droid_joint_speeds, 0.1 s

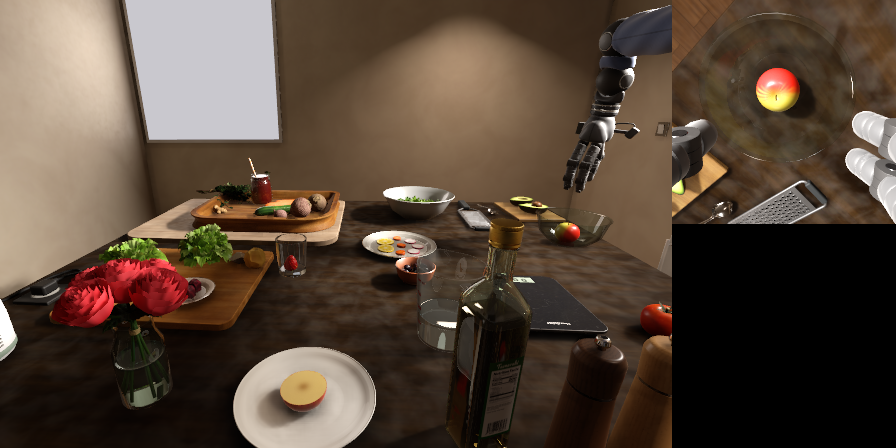R joints 118 74 -123 41 -84 9 -33, 605 -1083 1136, 10 -7 -99, 1 100 -7, 99, tips 0 -61 177, 15 60 178, -15 60 178. Torso joints 806. Camera 307 98 1334, 72 -61 -31, -65 -76 -1

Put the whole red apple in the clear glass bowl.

[0.57, 0.07, -0.64, 0.35, 0.05, 0.09, 0.22, 0.35, 0.000, 0.000, 0.000, 0.000, 0.000, 0.000, 0.000, 0.000, 0.000, 0.009]
